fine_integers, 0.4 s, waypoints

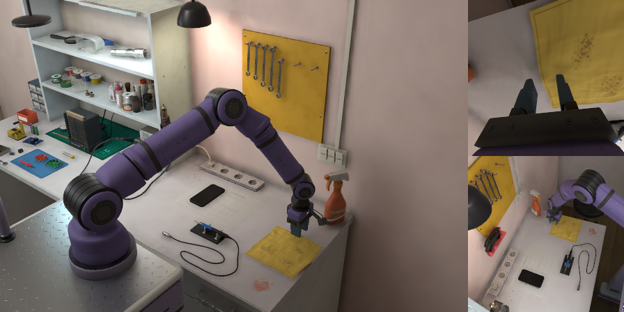R 862 -343 37, 0 -1 -100, -100 -1 0, 36. Camera -347 -1043 1167, 66 55 -51, 63 -78 -1
86216,-34345,3666,22255,-22121,74,3603

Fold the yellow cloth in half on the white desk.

86255,-34233,1181,22257,-22140,109,3603
